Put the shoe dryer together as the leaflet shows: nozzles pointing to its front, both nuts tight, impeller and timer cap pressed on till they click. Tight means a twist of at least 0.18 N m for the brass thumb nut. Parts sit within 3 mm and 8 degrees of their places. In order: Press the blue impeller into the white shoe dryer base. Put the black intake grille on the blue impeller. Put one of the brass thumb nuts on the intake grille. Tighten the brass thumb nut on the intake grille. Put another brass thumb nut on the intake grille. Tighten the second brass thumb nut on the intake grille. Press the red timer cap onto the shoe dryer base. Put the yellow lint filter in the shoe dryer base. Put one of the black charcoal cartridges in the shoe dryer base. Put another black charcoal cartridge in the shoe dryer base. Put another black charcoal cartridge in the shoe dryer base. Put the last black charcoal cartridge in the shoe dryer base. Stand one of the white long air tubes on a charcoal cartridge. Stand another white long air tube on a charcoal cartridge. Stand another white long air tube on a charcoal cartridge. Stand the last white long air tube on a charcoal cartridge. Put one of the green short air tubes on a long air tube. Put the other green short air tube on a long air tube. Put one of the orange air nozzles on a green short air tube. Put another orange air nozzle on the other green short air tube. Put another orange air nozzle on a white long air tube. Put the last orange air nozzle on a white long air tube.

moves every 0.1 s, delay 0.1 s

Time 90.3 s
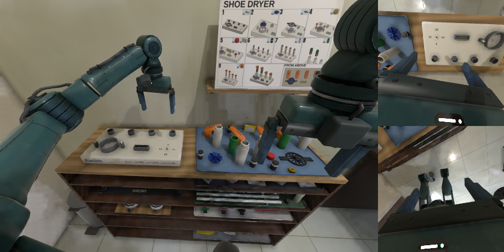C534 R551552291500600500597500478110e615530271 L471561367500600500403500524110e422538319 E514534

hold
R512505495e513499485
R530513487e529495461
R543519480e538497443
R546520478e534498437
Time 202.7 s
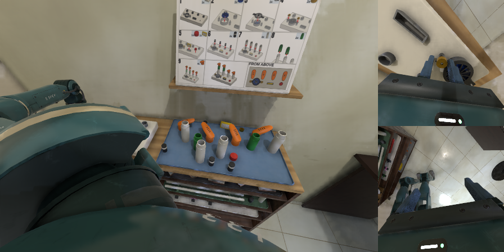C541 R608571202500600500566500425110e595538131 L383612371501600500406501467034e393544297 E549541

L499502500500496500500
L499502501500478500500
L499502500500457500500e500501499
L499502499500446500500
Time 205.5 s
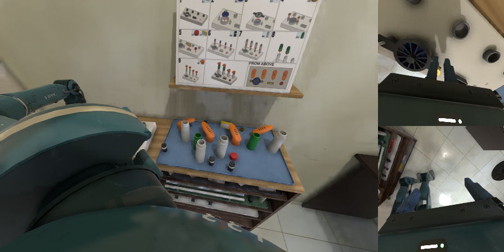C541 R608570202500600500566500425110e595538131 L383612371501600500599499517015e393542298 E549541

L501500500500556499500
L500500500500555499500
L500500500500555500500e500502501
L500500500501555500500
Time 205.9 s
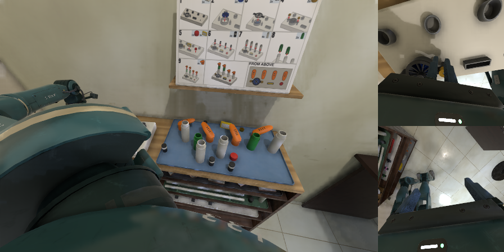C541 R608571202500600500566500425110e595538131 L384612371501600500574499433015e393542298 E549541

L499500500501556500500
L498500499500555500500e500501501
L496500498499556501500
L497500498500555500500
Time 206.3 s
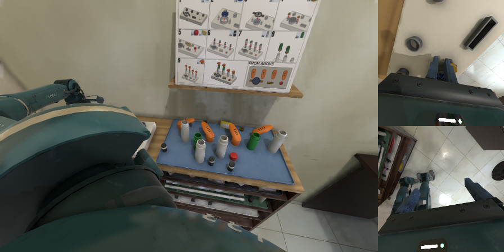C541 R608570202500600500566500425110e595538131 L384611372501600501514501401015e393542298 E549541

L499500499500556500500e500502500
L499500499500555500500
L498501498500551501500
L497501498500532501500
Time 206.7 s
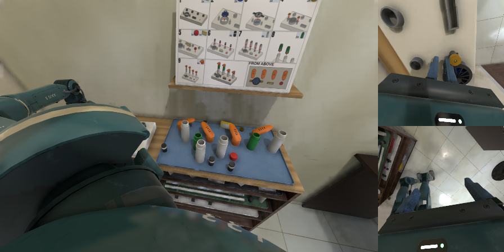C541 R608571202500600500566500425110e595538131 L384612372501600501432502427014e393543298 E549541

L498501498499512500500
L499500499499502500500
L499500499
L499500499500502500500
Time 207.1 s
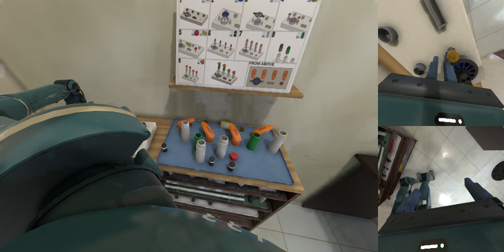C541 R608570202500600500566500425110e595538131 L384612372501600500424501435015e393543298 E549541

L499500499500512500500e500503499
L499500499500521500500
L499500499500516500500
hold
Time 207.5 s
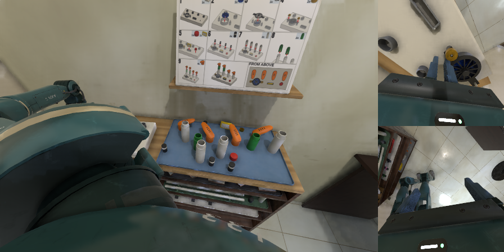C541 R608571202500600500566500425110e595538131 L383612371501600501412502452015e393544297 E549541

L500500500500501501500
hold
L500500500500500500500
hold
L500500500500501500500
L500500500500509500500
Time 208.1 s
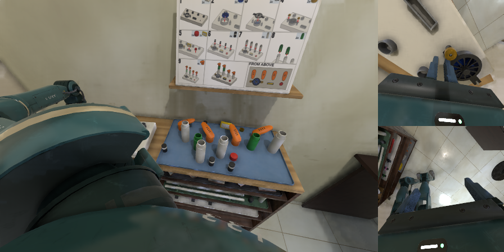C541 R608571202500600500566500425110e595538131 L383612371501600501412501453015e393543297 E549541

L500500500500516500500
L500500500500513500500
hold
hold
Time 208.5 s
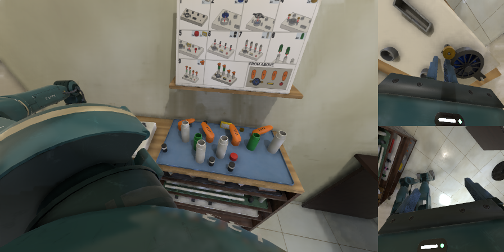C541 R608571202500600500566500425110e595538131 L383612371501600501406501467015e393543297 E549541

L501500501500500500520
hold
L500500500
hold
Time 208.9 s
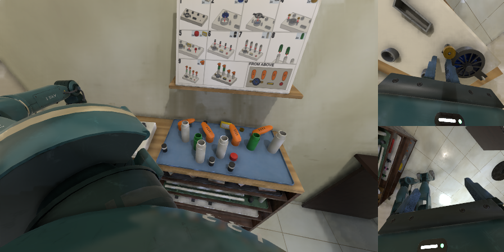C541 R608571202500600500566500425110e595538131 L384612372501600501405501468030e393543298 E549541

hold
hold
L498500499500496500500
L498500499500477500500e500503498
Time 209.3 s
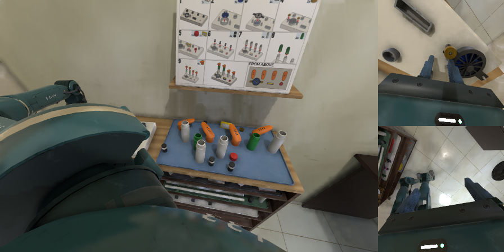C541 R608571202500600500566500425110e595538131 L384612372501600501406502466034e393543298 E549541

Re500500500 L498500498499457500500
L498500496498446500500
L500500494498443500500
L500500493498443500500
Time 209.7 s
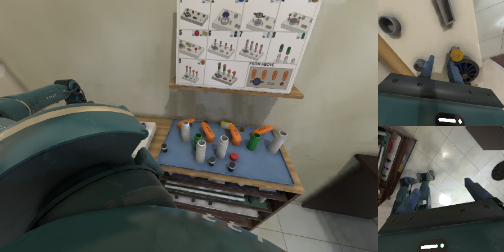C541 R608571201500600499566500425110e595538131 L383612373501600502439502421033e394544298 E549541

L501500493498443500500e500499497
Re500500500 L503500494498443499500e500501499
L506500496499444498500
L506499497499444499500e500500500
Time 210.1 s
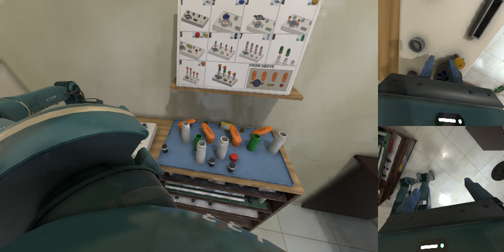C541 R608571202500600500566500425110e595537131 L383613372500600502515502401033e394543297 E549541

L504499497499443499500
L504500497499443498500e500499499
L507500499499443498500e500502502
L501499500500443500500e500500499
